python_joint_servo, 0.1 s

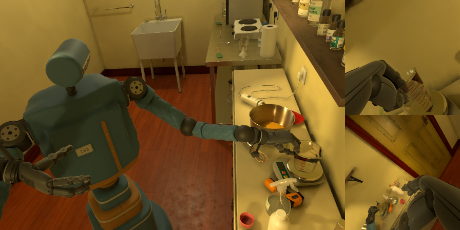R joints 59 36 -13 128 -99 81 -72, 445 -99 427, -10 98 -19, 94 2 -35, 96, tips 17 -13 122, 29 106 124, 6 107 125, -18 107 121. L joints 35 32 7 76 -22 -53 47, 632 651 128, 36 46 -81, -50 -64 -59, 0, tips 16 -40 123, 24 -55 124, 6 -55 125, -13 -42 57. Torso joints 346. Camera 1016 -96 885, -72 40 -57, 56 82 -13
right.servo_j([1.023, 0.631, -0.223, 2.240, -1.731, 1.410, -1.249])
right.gripper.move(0.096)
right.move_thumb(0.017, -0.013, 0.122)
right.move_index(0.029, 0.106, 0.124)
right.move_middle(0.006, 0.107, 0.125)
right.move_ring(-0.018, 0.107, 0.121)
left.servo_j([0.609, 0.559, 0.118, 1.334, -0.390, -0.924, 0.816])
left.gripper.move(0.000)
left.move_thumb(0.016, -0.040, 0.123)
left.move_index(0.024, -0.055, 0.124)
left.move_middle(0.006, -0.055, 0.125)
left.move_ring(-0.013, -0.042, 0.057)
torso.move(0.346)

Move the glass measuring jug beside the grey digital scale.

right.servo_j([1.024, 0.630, -0.225, 2.238, -1.732, 1.410, -1.250])
left.servo_j([0.614, 0.554, 0.116, 1.290, -0.416, -0.883, 0.840])
left.move_thumb(0.022, -0.062, 0.113)
left.move_index(0.023, -0.043, 0.119)
left.move_middle(0.006, -0.042, 0.117)
left.move_ring(-0.013, -0.043, 0.056)
